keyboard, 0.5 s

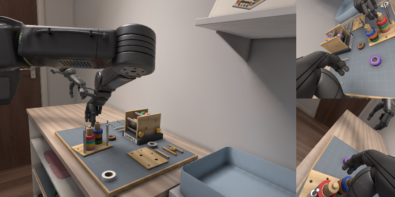R -218 260 759, -8 99 -7, -51 2 86, 53, tips 13 6 105, 20 72 105, 5 72 105, -8 34 55, -18 33 50. L -358 211 1009, 0 100 0, -96 0 27, 53, tips 12 -6 104, 20 -72 105, 6 -72 105, -8 -34 56, -18 -33 50. Base. Camera 401, 1 20 98, 100 -6 0

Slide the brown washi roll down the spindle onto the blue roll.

R> d47 f5 w83 i3 q13 l3 L> x1
